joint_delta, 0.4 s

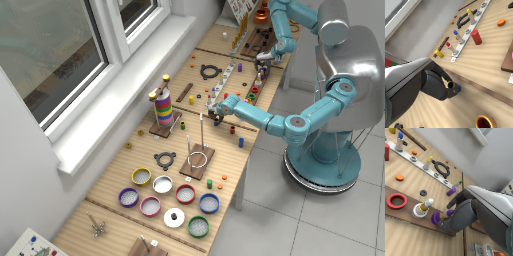R joints 134 17 -102 129 81 -100 138, 461 -78 68, -1 0 -100, 86 -50 -1, 25, tips 14 19 125, 15 74 125, 6 44 73. L joints 116 55 -97 85 101 -52 -13, 662 278 36, 0 0 -100, -76 65 0, 8, tips 15 -31 124, 16 -65 125, 6 -44 73. Torso joints 108. Base. Camera 541 1281 1177, 15 -63 -76, -98 -17 -5

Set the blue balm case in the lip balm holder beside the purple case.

R586512512455602494484501t500499499i500500500m500500500 L548483517518509449537492t501484495i502516495m500500495 B500500500
